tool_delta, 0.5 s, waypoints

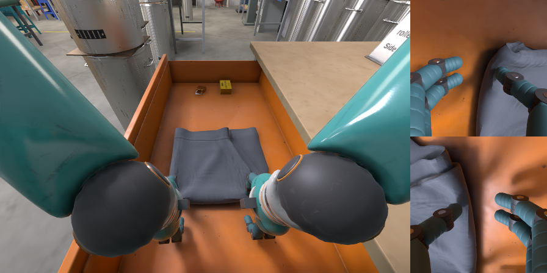R 105 358 113, 1 96 27, 6 26 -96, 39, tips 0 -29 146, 12 27 147, -12 27 147. L -68 360 108, 0 96 27, -7 -27 96, 38, tips 0 28 146, 12 -27 146, -12 -27 147. Base. Head 0 48. Camera 1032, 0 74 67, 100 0 0

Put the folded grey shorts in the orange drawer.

R499518484486499500499t500500500i500500500m500500500 L500483484514500500499t500500500i500500500m500500500 B500500500
